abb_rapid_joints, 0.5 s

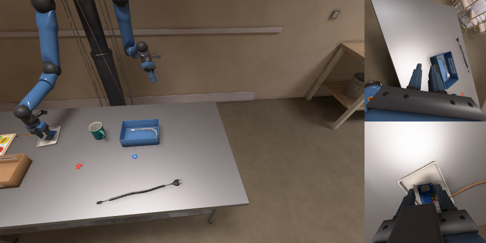R joints 33 25 59 -1 -87 -5, 488 -485 39, -4 2 -100, -48 -88 1, 56. L joints 6 -9 131 0 -82 -139, 493 259 250, 64 7 -76, 58 -70 42, 20. Torso joints 832. Base. Camera 1475 -22 941, -60 31 -74, 44 90 2
T_ROB_R: MoveAbsJ [33.1,25.0,59.0,-0.7,-86.5,-4.6], vmax, fine, tool0;
T_ROB_R: g_MoveTo 55.7;
T_ROB_L: MoveAbsJ [5.8,-8.6,131.0,-0.3,-82.0,-138.9], vmax, fine, tool0;
T_ROB_L: g_MoveTo 20.4;
Set_torso [831.9];
Set_base [0.0,0.0,0.0];

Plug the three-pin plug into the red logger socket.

T_ROB_R: MoveAbsJ [32.9,15.7,84.5,-1.0,-91.3,-4.4], vmax, fine, tool0;
Set_base [0.0,-0.1,0.0];
